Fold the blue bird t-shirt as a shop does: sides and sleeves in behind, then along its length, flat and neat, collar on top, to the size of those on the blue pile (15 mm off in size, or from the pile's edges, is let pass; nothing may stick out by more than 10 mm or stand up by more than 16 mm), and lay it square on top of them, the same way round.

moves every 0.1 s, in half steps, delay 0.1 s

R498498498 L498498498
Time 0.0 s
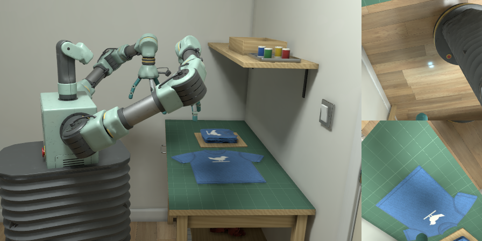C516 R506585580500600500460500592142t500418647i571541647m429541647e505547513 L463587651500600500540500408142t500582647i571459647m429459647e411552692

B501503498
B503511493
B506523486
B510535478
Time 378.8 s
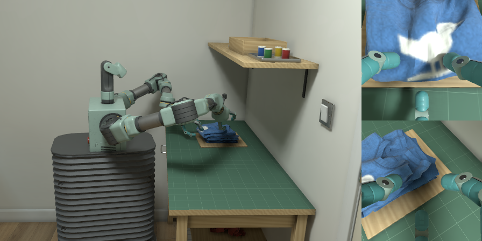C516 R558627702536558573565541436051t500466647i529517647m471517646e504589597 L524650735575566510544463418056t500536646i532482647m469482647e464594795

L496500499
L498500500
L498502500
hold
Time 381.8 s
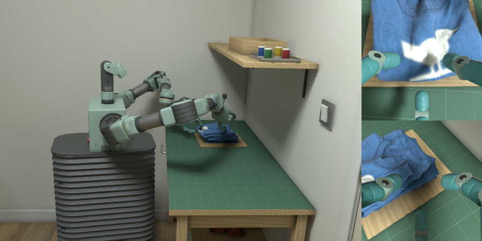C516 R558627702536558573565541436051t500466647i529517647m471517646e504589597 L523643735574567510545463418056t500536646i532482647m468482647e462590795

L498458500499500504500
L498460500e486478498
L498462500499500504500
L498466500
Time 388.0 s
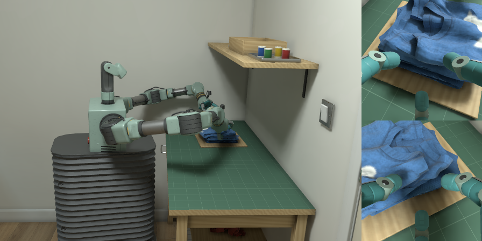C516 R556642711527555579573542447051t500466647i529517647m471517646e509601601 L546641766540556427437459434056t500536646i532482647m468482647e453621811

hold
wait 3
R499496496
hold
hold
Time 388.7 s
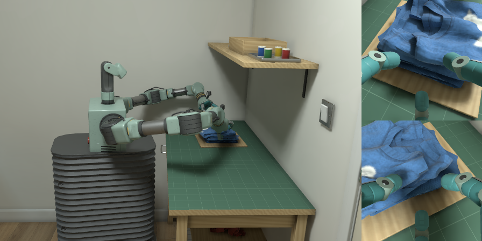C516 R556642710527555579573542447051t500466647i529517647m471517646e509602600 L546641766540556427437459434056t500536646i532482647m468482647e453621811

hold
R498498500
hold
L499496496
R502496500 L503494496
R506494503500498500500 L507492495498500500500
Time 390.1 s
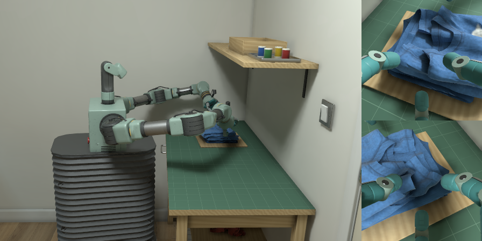C516 R564638716524554580575542449051t500466647i529517647m471517646e512605608 L554637762538555426436458436056t500536646i532482647m468482647e462619803

R515492524500496500500 L517492480
R511494526500496500500 L513494478500504500500
R506498527500496500500 L511496475
R506498529 L510498471500504500500
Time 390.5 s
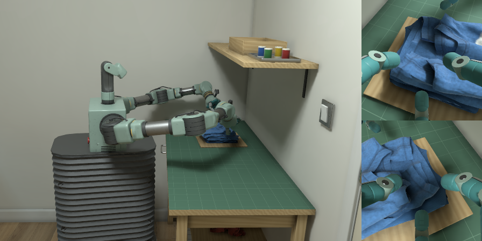C516 R567638720522555581576542451051t500466647i529517647m471517646e514606614 L557636759537555425435458437056t500536646i532482647m468482647e466618800

R504500529500496500500 L508500471
R502502529 L506500473500504498500
R501502524500496500500 L503502476
R500504518 L500502482500504500500
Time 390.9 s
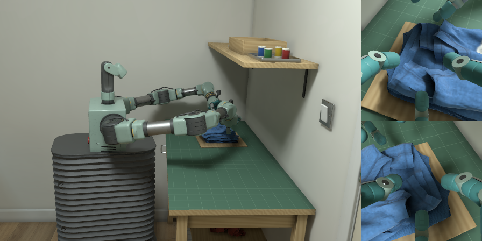C516 R568638725520555581577542453051t500466647i529517647m471517646e515608619 L559637754536554424433458438056t500536646i532482647m468482647e468618797

R499504510 L500506488
R497508504 L497506492
R498508502 L497510494
R496510499 L495510495
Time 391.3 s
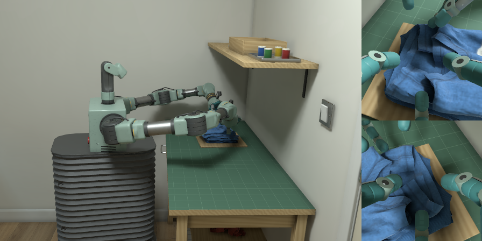C516 R568640727519555581578542453051t500466647i529517647m471517646e515609621 L559639753535555424433458439056t500536646i532482647m468482647e469619796

R496510499 L494512497
R496510499 L494510497
R496508499 L496508497
L496504497
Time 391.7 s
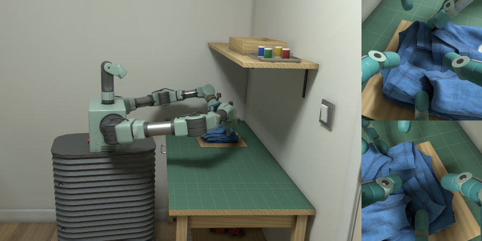C516 R567642727520555581578542453051t500466647i529517647m471517646e516610621 L559641753535554424433458439056t500536646i532482647m468482647e468620797

R496502497 L496502497
hold
R496498497
hold
hold
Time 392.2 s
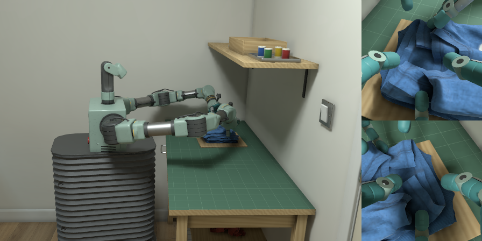C516 R567642727520555581578542453051t500466647i529517647m471517646e516610620 L558641753535554424433458439056t500536646i532482647m469482647e468621797

R496498499
R494498499m499500501 L494498497
R490498499 L490496497
R488496498m499501501 L488496496
R486496500 L486496496
R486494500 L486498496
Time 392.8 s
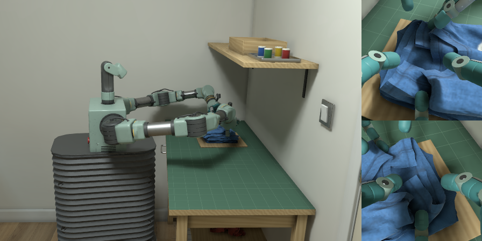C516 R566642727520555581578542453052t500466647i529517647m470517647e515609620 L557641752535555424433458439056t500536646i532482647m469482647e467621799

R486494500 L484498496
R484494500 L487496494
R484496500m500499499 L487496494
R484496500 L487496494
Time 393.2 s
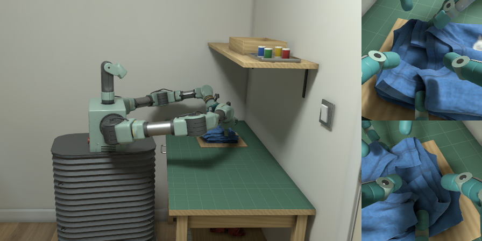C516 R564642727520555581578542453052t500466647i529517647m470517647e515608619 L555641752535554424433458439056t500536646i532482647m469482647e465622800

R484496498 L487496494
R486494498 L487494494
R486496498 L487494494
R486496500 L486494496
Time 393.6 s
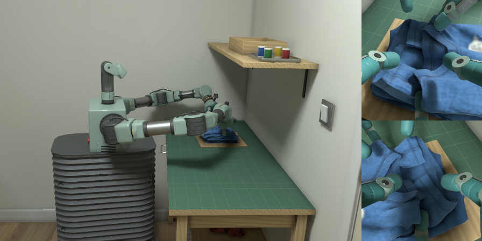C516 R562642727520555581578542453051t500466647i529517647m471517646e515607618 L554641751535554424433458439056t500536646i532482647m469482647e463622802

R488496498 L490496497
L492496497
R494496499
hold
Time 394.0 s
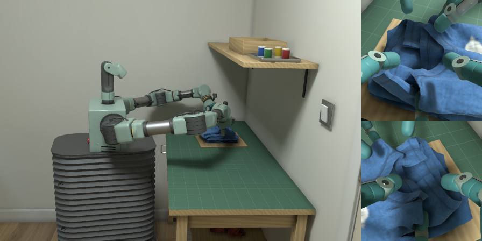C516 R560641727520555581578542453051t500466647i529517647m471517646e515607617 L552641751535554424433458439056t500536646i532482647m469482647e463622803

hold
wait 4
R496498497t500505500i495497499m504498500 L496496499t500496500i495503500m504503500
R495498495 L494498499
R493498493t500505500i495497500 L492498501t500496500m504503500
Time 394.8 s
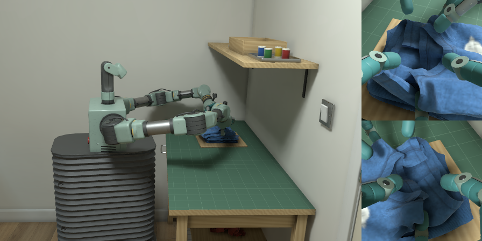C516 R560642727519555581578542453045t500470647i526515646m473516646e515607617 L552641751535554424433458439050t500533646i529484647m471483647e462622803

R493498493t500505500i496498500m504498500e500498500 L492500501t500496500i495503500m505503500
R493500495t500505500i496498500m504498500 L492500501t500496500i495502500
R493500495t500505500i496497500 L492500501t500496500i495503500m505502500
R493500495t500505500i496497500m504498500 L492500503t500496500i495503500m505503500
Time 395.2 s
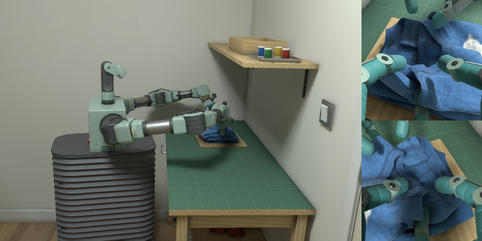C516 R559642727520555581578542453035t500476647i522513646m477513646e514606616 L551641752535554424433458439040t500528646i523486647m476486647e461622804

R493498495t500505500i496498500m504498500 L492498503t500496500i496503500
R493498495t500505500i496498500m504498500 L492498503t500496500i495503500m504503500
R493500493t500505500i496498500m504498500 L492498501t500496500i495503500m504503500
R493500493t500505500i496498500m504498500 L492500501t500496500i495503500m505503500
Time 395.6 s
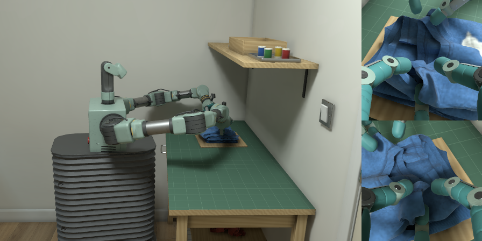C516 R558642726520555581578542453023t500483647i517510647m482511646e514605615 L550641752535554424433458439027t500523646i517490647m481489647e460623805

R493500493t500505500i496497500m504497500 L494500501t500496500i495503500m505503500
R495500495t500505500i496497500m504497500 L494502501t500496500i495503500m505503500
R497502495t500505500i496497500m504497500 L495502503t500496501i495503500m505503500
R497502494t500505500i495498500m504497500 L495504503t500496501i495503500m505503500
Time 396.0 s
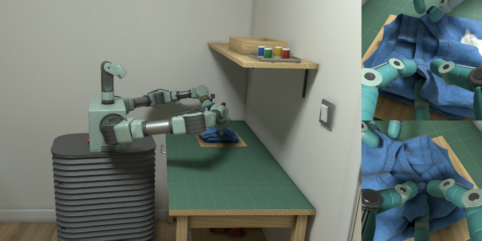C516 R558643725520555581578542453013t500488647i513507647m486509647e514605614 L549642753535554424433458439017t500519647i513493647m486492647e460623805

R497502494t500505500i495498500m504497500 L495502503t500495500i495503500m505503500
Rt500505500i495498500m504497500 L496504501t500494500i495503500m505503500
Rt500505500i495497500m505497500 L496502501t500494499i495503499m505503499
Rt500506499i495497499 Lt500494500i494503500m505503500
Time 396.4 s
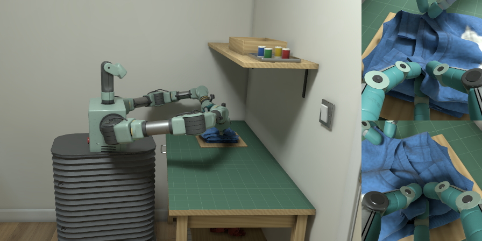C516 R558643724520555581578542453005t500492648i509505648m488507648e514606614 L549643754535554424433458439004t500512647i507496647m492495647e459624806

Rt500507499i494496499m506496499 Lt500494500m505503500
Ri493496499m503498499 Li494503499m505503499
Rt500503498i493496499 Lt500492498i494504498m507504498
Rt500508496i493496496m509494495 Lt500492496i491506495m508505495
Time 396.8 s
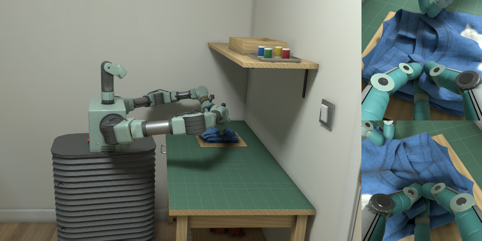C516 R558643724520555581578542453002t500494649i506504649m488508649e514606614 L549643754535554424433458439002t500511649i506496649m493495649e459624806

Rt500513493i486492490m517489490 Lt500486493i483510489m516510490
Rt500519490i480488484m523486485 Lt500480489i476514483m522514484
Rt500520488i478487483m525485483 Lt500480489i476515482m523514483
Rm524485484
Rt500519489
hold
R498496498 L498496498
R500494498 L500494498
R500490498 L502490500
R503488496 L502488500500498500500
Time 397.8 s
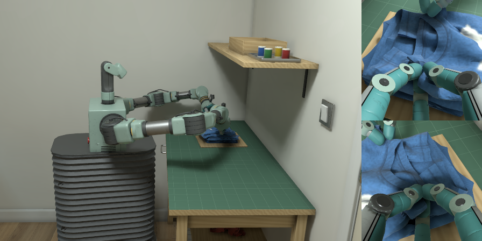C516 R558643724520555581578542453001t500495648i505504648m489508648e514606614 L549643754535554424433458439000t500510648i505496649m495495648e459623806

R505486497 L504486499
R506484497 L506486499
R506484497 L508484499
R506486497 L508486499500498498500
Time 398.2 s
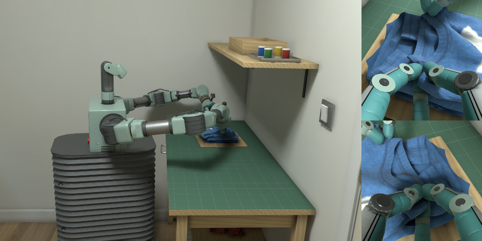C516 R559641724520555581578542453001t500495648i505504648m489508648e514605614 L551641754535554424433458439000t500510648i505496649m495495648e460622805

R508490497 L508488499
R510492497 L510490501
R510494497 L512494502500496500500
R512496498 L512496500
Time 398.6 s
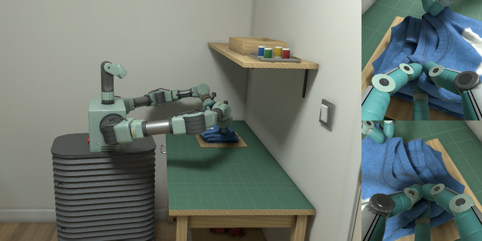C516 R561640724519555581578542453001t500495648i505504648m489508648e514606615 L553640755536554424433458438000t500510648i505496649m495495648e462621803

R512498498 L512498500500496500500
R512498500 L512496500500496500500
R512498498 L514498500
R512496500 L514498500500496500500
